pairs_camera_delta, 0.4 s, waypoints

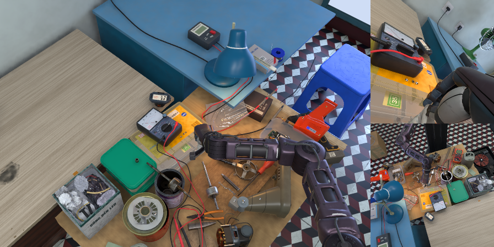R 48 60 1289, -8 40 91, -28 -89 36, 0, tips 11 37 103, 17 45 106, 3 46 104, -10 40 102, -24 42 92. Camera 1244, 4 -55 -84

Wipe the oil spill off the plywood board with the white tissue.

position x=+6 y=+9 z=+7 rotation rx=+0.0 ry=+0.0 rz=+0.0 grip=+1 thumb thumb_x=+3 thumb_y=+9 thumb_z=-4 index index_x=-1 index_y=-9 index_z=-3 middle middle_x=+0 middle_y=-2 middle_z=-1 ring ring_x=+0 ring_y=+0 ring_z=+0 little little_x=+0 little_y=+0 little_z=+0
